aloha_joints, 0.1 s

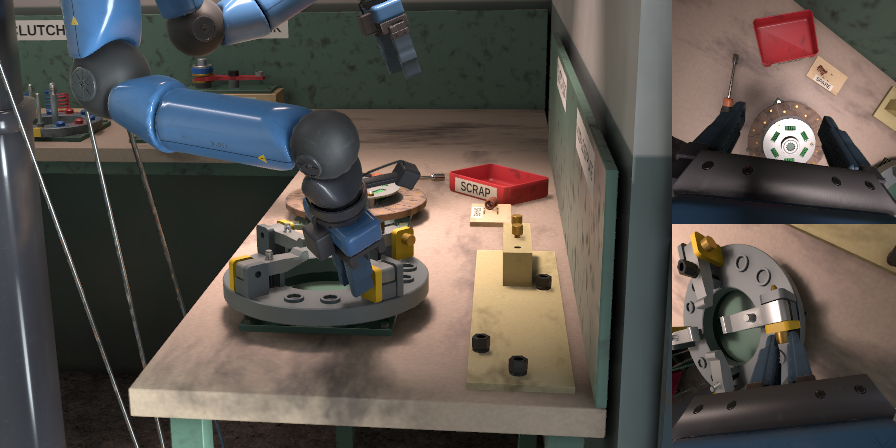R joints 40 -5 92 29 -97 116, 367 -316 82, 19 48 -86, 47 -81 -35, 14. L joints 17 10 108 6 -100 172, 532 332 246, 33 -1 -94, 13 -99 5, 94. Torso joints 845. Base. Camera 229 -1557 511, 9 96 -28, 99 -10 -2
[0.305, 0.182, 1.879, 0.109, -1.744, 3.010, 1.00, 0.692, -0.086, 1.613, 0.511, -1.693, 2.016, 0.15, 0.845, 0.000, 0.000, 0.000]

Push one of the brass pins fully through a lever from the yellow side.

[0.308, 0.191, 1.859, 0.111, -1.737, 3.007, 1.00, 0.669, -0.078, 1.600, 0.527, -1.670, 2.033, 0.00, 0.845, 0.000, 0.000, 0.000]
